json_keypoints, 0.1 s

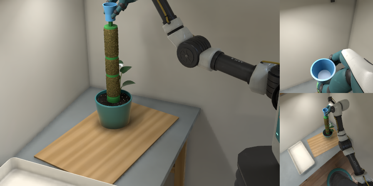R 567 -628 510, 56 30 -77, 48 -88 1, 32, tips 15 21 124, 23 67 126, 5 68 126, -10 43 56, -22 42 51. Base. Camera 512 897 1002, -3 -87 -49, -100 4 0
{"arm": {"points": [499.2, -663.9, 602.4, 554.3, -605.2, 509.7, 579.3, -650.5, 510.4], "thumb": [14.8, 21.0, 124.3], "index": [23.0, 67.3, 125.6], "middle": [5.3, 68.4, 125.7], "ring": [-10.0, 42.8, 55.6], "little": [-21.8, 41.8, 50.6]}, "base": [0.0, 0.0, 0.000]}

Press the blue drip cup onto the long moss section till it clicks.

{"arm": {"points": [498.8, -663.4, 596.9, 557.5, -611.3, 504.3, 575.4, -643.6, 504.8], "thumb": [18.6, 58.1, 111.2], "index": [20.9, 47.8, 119.3], "middle": [5.2, 47.9, 117.2], "ring": [-10.1, 42.8, 55.7], "little": [-21.3, 41.5, 50.7]}, "base": [0.0, 0.1, 0.000]}
